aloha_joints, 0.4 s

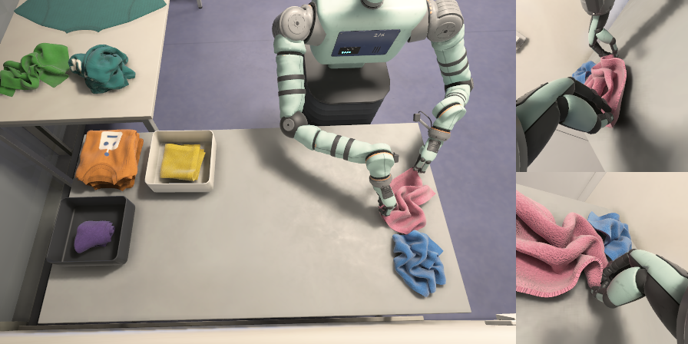R joints 65 14 -47 79 48 -86 67, 593 53 787, 3 1 -100, 93 35 3, 1, tips 14 35 102, 17 48 104, 3 50 104. L joints 17 36 -12 132 54 -90 45, 462 193 807, 16 -6 -98, -92 36 -18, 0, tips 15 -37 102, 18 -49 105, 3 -46 103. Torso joints 175. Base. Camera 928 -334 1797, -42 -2 -91, 2 100 -3
[0.305, 0.635, -0.208, 2.308, 0.946, -1.576, 0.785, 0.00, 0.015, -0.037, 0.102, 0.018, -0.049, 0.105, 0.003, -0.046, 0.103, 1.137, 0.244, -0.812, 1.385, 0.836, -1.508, 1.161, 0.01, 0.014, 0.035, 0.102, 0.017, 0.048, 0.104, 0.003, 0.050, 0.104, 0.175, 0.000, 0.000, 0.000]

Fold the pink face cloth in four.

[0.309, 0.635, -0.210, 2.311, 0.949, -1.583, 0.790, 0.00, 0.014, -0.045, 0.099, 0.017, -0.040, 0.101, 0.003, -0.046, 0.103, 1.134, 0.248, -0.806, 1.400, 0.835, -1.519, 1.174, 0.00, 0.015, 0.044, 0.099, 0.017, 0.040, 0.101, 0.003, 0.048, 0.103, 0.175, 0.000, 0.000, 0.000]
